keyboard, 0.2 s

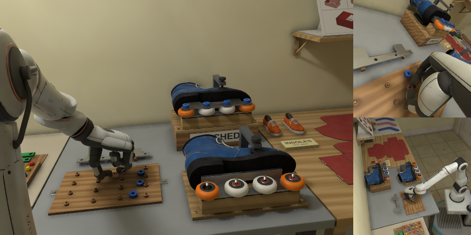R -210 494 764, 0 100 0, 80 0 60, 5, tips 25 47 155, 25 82 157, 9 64 90, -14 60 80, -31 59 73. Base. Camera 516, -2 38 93, 100 5 0

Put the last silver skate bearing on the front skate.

> d15 r20 s10 x5
